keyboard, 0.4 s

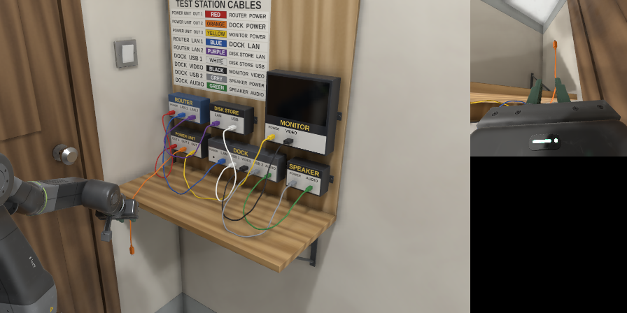R -330 641 1082, 5 71 70, -100 5 1, 26. Base. Camera 1426, 0 37 93, 100 0 0

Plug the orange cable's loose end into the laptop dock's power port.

> a1 f74 w3 i1 e2 j2
